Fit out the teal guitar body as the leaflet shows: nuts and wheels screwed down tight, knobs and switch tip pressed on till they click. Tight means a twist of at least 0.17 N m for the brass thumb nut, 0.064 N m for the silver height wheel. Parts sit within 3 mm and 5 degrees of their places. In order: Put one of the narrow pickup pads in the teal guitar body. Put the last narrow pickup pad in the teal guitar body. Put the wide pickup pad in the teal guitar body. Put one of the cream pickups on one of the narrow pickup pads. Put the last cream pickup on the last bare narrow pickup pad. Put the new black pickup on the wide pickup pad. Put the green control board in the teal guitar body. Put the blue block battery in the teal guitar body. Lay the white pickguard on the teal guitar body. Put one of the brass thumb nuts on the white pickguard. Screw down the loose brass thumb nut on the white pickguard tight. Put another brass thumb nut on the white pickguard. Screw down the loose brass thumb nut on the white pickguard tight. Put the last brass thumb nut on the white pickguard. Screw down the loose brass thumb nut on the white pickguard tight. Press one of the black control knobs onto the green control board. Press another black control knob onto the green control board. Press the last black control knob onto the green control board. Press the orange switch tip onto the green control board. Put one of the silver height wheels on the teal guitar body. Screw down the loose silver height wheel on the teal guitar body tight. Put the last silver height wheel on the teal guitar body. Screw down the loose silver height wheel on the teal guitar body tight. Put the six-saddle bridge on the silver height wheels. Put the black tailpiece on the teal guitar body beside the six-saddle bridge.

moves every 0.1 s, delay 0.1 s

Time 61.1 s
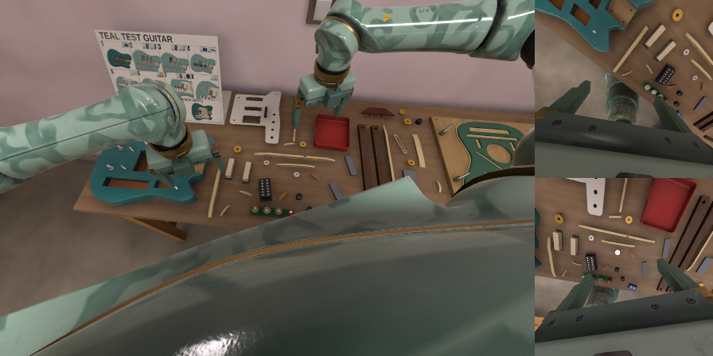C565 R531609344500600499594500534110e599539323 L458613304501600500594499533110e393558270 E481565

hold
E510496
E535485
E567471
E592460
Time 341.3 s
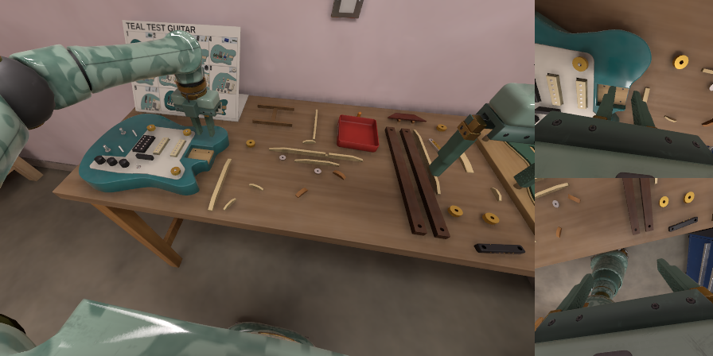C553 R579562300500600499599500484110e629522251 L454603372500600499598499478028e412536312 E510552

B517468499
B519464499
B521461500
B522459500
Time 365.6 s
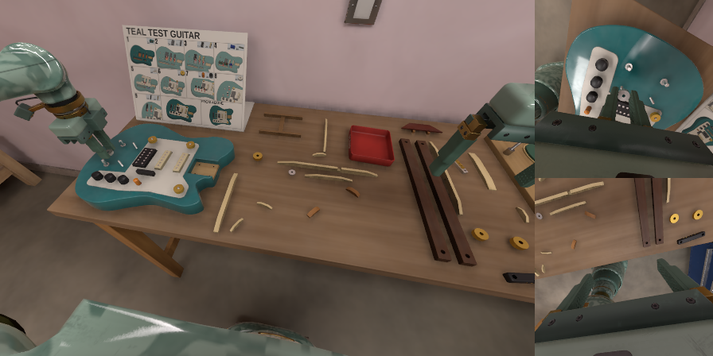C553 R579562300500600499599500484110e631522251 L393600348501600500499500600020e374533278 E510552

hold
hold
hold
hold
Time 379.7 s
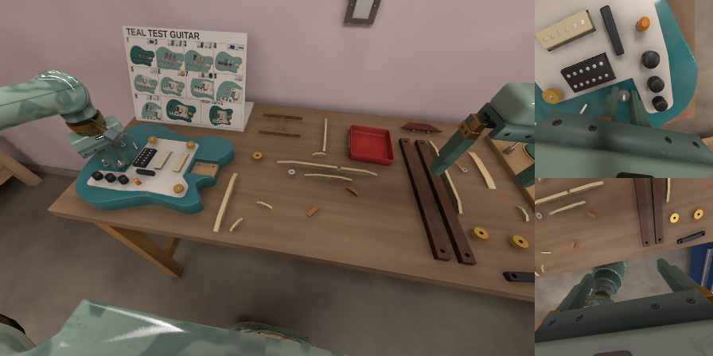C553 R579562300500600499599500484110e630522252 L396612348500600499425499434019e374541280 E510552

L497499501501557500500e499499498
L497499501501556500500
L498499501500556500500
L498499501500551500500
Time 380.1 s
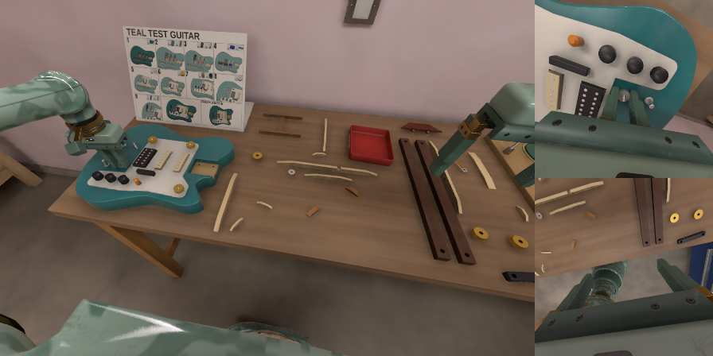C552 R579562300500600499599500484110e630522252 L396612348500600500401500512019e374541280 E510552

L498499501500531500500
hold
L499499501501501500500
hold
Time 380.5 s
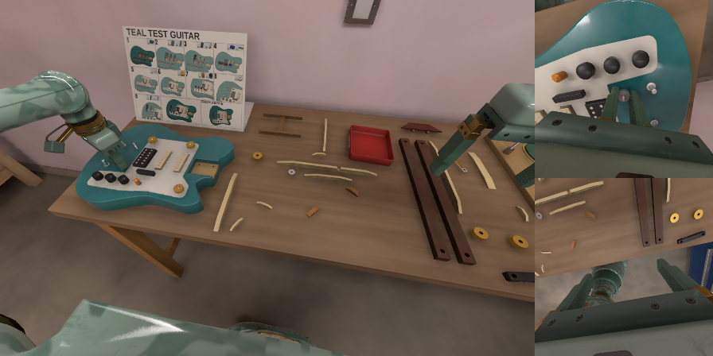C553 R579562300500600499599500484110e630522252 L395612348500600499418500557019e374542280 E510552

hold
L500500500500500500500
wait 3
L500500500500500500514
L500500500500500500509
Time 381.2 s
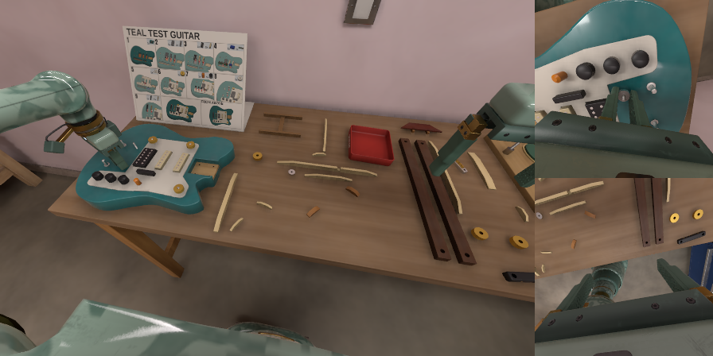C553 R579562300500600499599500484110e630522252 L396612348500600499418500557019e374542280 E510552

hold
hold
L500499500500497500500
L499498500501478501500
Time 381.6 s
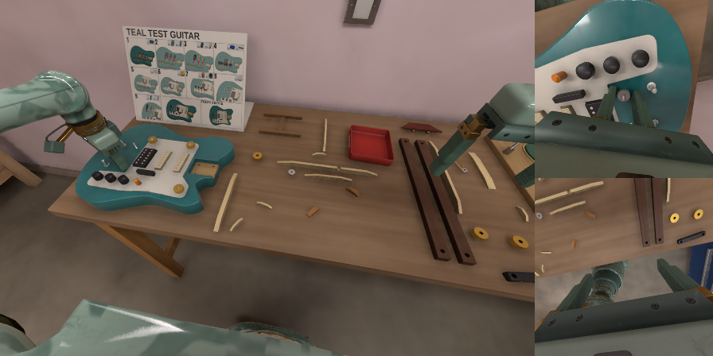C553 R579562300500600499599500484110e630522252 L396612348500600499418500557028e374542280 E510552

L499497500501456501500
L499497500500445500500
L500499499500444500500
L500500499500444500500
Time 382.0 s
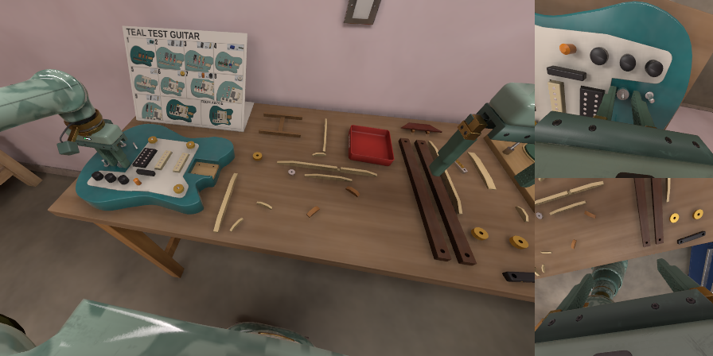C553 R579562300500600499599500484110e630522252 L395611348500600500400500507028e374542280 E510552

L500499500501443500500
L500499500501443500500e500495501
L500500499500443500500
L500499500500444500500
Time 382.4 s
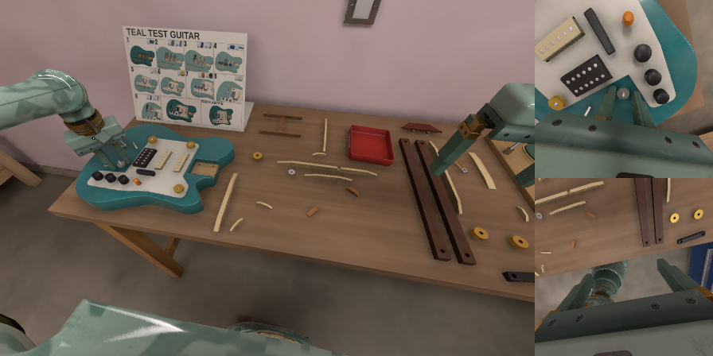C553 R579562300500600499599500484110e631522252 L395611348500600500428500430028e374541280 E510552

L500499500500444501500
L500499500500443500500
L500500499500443500500
L500500499500443500500e500495500
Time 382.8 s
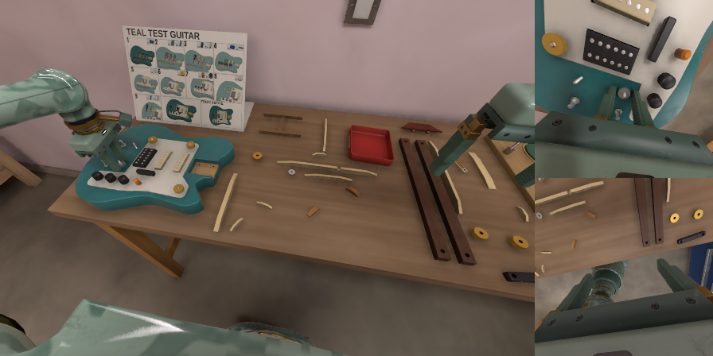C553 R579562300500600499599500484110e630522252 L395611348500600500504500400028e374540280 E510552

L500500499500443500500
L500499500500443500500
L500499500500443500500
L500500500500443500500
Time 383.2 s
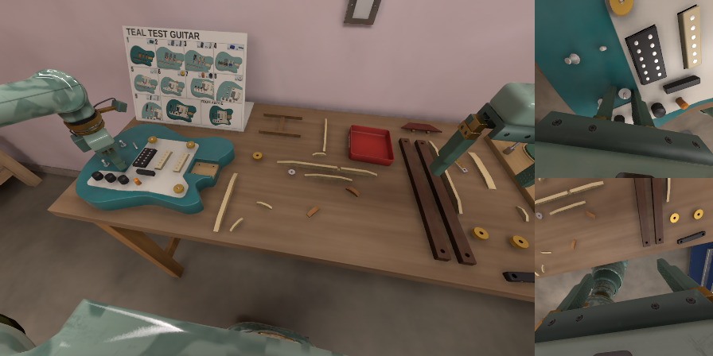C553 R579562300500600499599500484110e630522252 L395611348500600500578500437028e374539280 E510552

L500500499500443500500
L500499499500443500500e500496500
L500499499500444500500
L500500500500443500500
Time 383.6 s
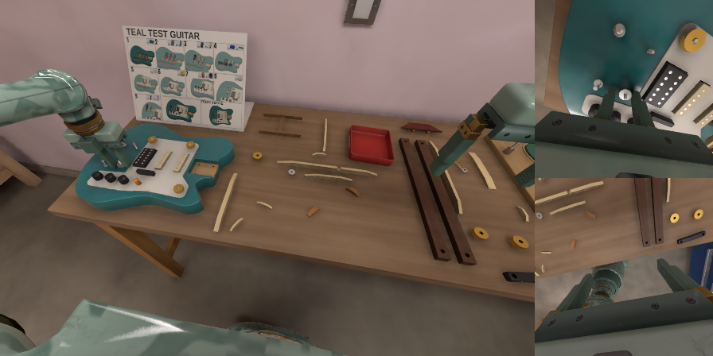C553 R579562300500600499599500484110e630522252 L395611348500600499600500506028e374538281 E510552

L500500500500443501500
L500499500501444501500
L501499500501444500500e500494500
L500500499500443500500
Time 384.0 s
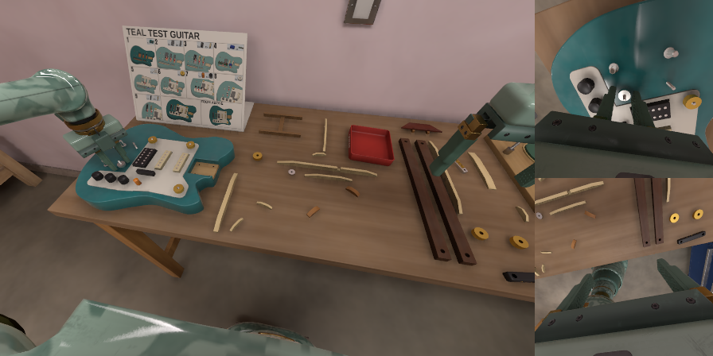C553 R579562300500600499599500484110e630522251 L395611348499600500553501585028e374537281 E510552

L500499499500446500500
L500499500500465500500
L500500500500486500500
hold
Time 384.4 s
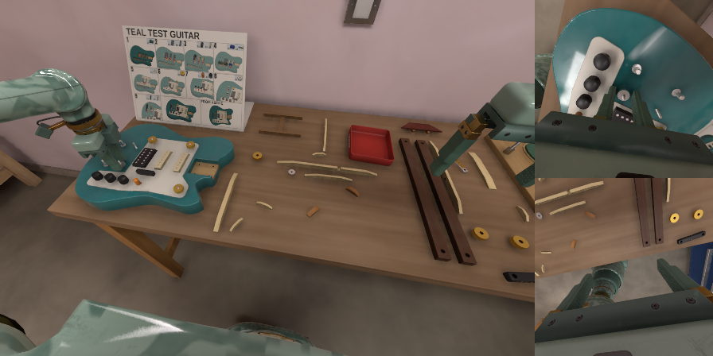C553 R579562300500600499599500484110e630522251 L395611348500600500487500599028e375535281 E510552

L500500499
L500499499501500500472
hold
hold
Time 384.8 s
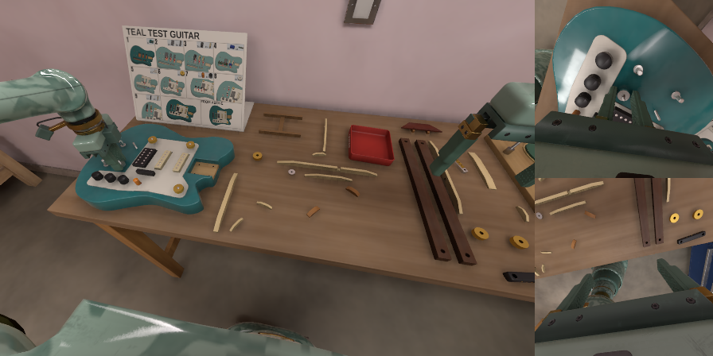C553 R579562300500600499599500484110e630522251 L395611348500600499482501598025e375535281 E510552

hold
L500499500500503500500
L500499500500522500500
L500499500500543500500
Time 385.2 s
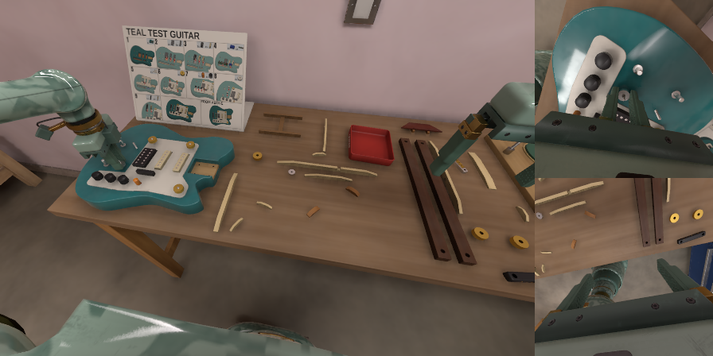C553 R579562300500600499599500484110e630522252 L395611348500600500487500599019e375535281 E510552

L500499499500554500500
L500499499499556500500
L500499499499557500500e501501502
L500499499500557500500
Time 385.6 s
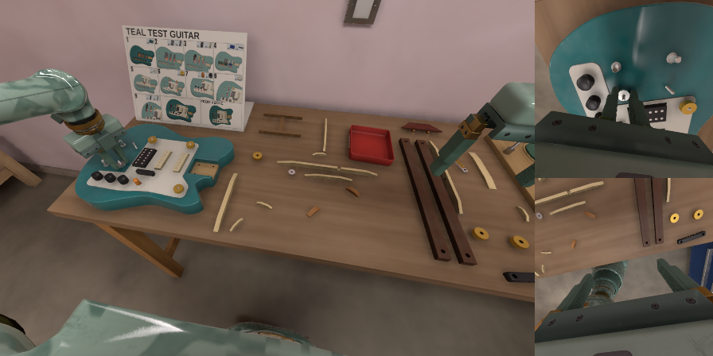C553 R579562300500600499599500484110e631522251 L395611348500600500561500579019e374537281 E510552

L499499498500557500500
L499499498499558500500
L499499498499557500500
L499499498499556500500e500500499
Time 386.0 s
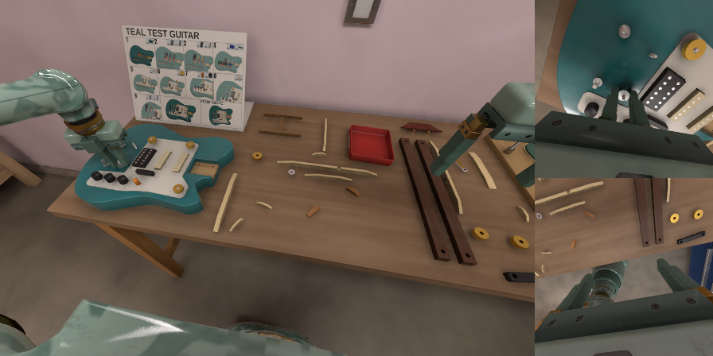C553 R579561300500600499599500484110e630522251 L395611348500600500600500506019e374538280 E510552

L498499498500557501500
L498499498500557501500
L497499498499556501500
L497499498499557501500
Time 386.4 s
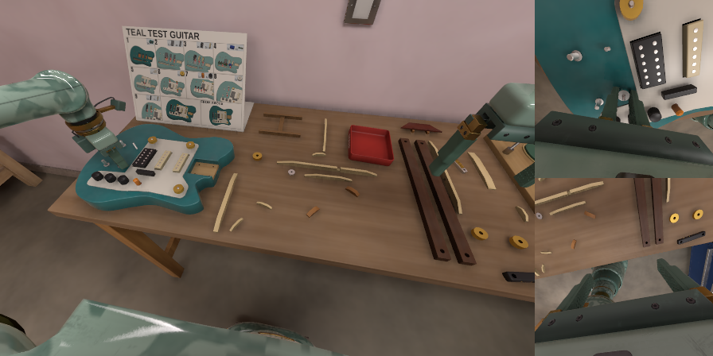C553 R579562300500600499599500484110e630522251 L396611348500600500571500429019e374539280 E510552

L497499498500557501500
L497499499500556500500e500499501
L496499499499557501500
L496499499500557501500
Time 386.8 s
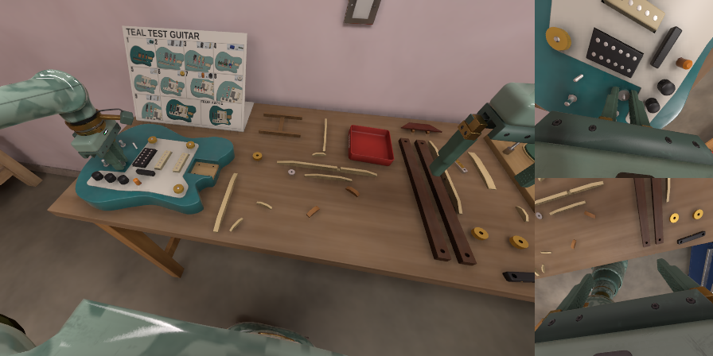C553 R579562300500600499599500484110e630522252 L396611348501600500494500400019e374540280 E510552

L496499500500557501500
L496499500500556501500
L496499500500556500500
L497499501500557500500
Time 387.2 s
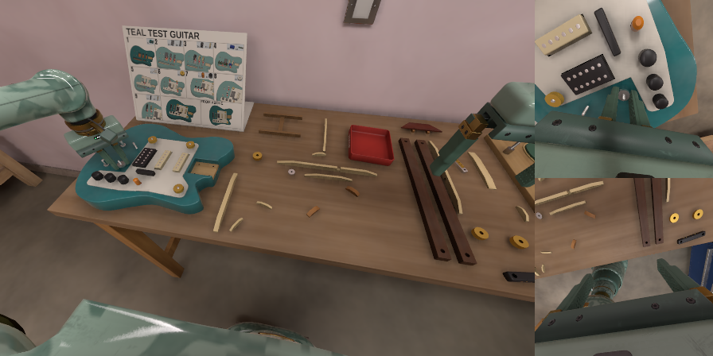C553 R579561300500600499599500484110e630522252 L396611348500600499428500430019e374541280 E510552

L497499501501556500500
L497499501501556500500e499499498
L497499501501556500500
L498499501500555500500
